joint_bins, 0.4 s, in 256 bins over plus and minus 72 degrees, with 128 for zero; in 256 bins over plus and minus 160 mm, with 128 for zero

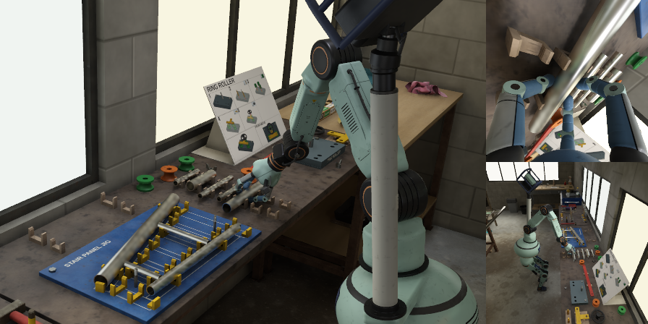R joints 32 29 119 113 25 -139, 486 -230 856, 61 0 -79, 79 0 61, 34, tips 0 -30 146, 19 13 143, -18 13 144. Torso joints 239. Base. Camera -382 1378 1707, 45 -81 -38, -86 -51 7

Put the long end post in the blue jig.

128 125 128 123 127 133 28 128 128 128 128 128 128 128 128 128 128 128 128 128
